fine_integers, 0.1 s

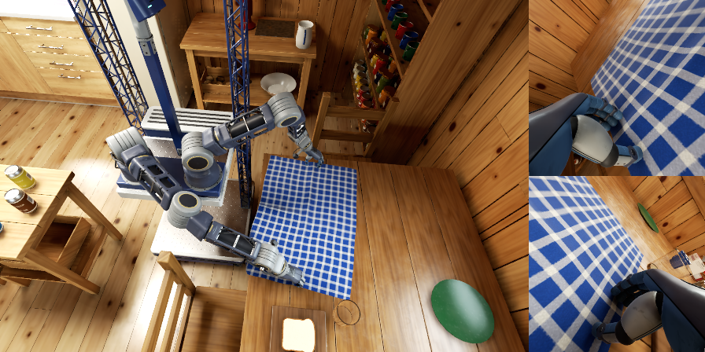R 543 540 13, 0 0 -100, 16 99 0, 44, tips 12 11 104, 17 68 105, 3 67 105, -10 68 102. L -38 630 13, 0 0 -100, -11 -99 0, 44, tips 13 -11 105, 17 -68 105, 4 -67 105, -10 -68 102. Camera 866 434 1116, -59 -3 -81, -9 100 2
54278,54007,1258,-2584,-31291,-58,4428,1241,1062,10407,1744,6751,10508,336,6749,10485,-1019,6806,10202,-3805,63022,1286,-31326,1773,-67,4414,1295,-1068,10473,1728,-6762,10539,351,-6721,10507,-1038,-6829,10235

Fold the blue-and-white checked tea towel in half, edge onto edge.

54283,53970,1147,-2584,-31284,-13,4219,1233,1314,10409,1744,6492,10507,336,6549,10498,-1022,6565,10203,-3814,62942,1022,-31346,1785,-63,4210,1230,-1344,10475,1730,-6522,10540,320,-6562,10515,-1039,-6578,10235
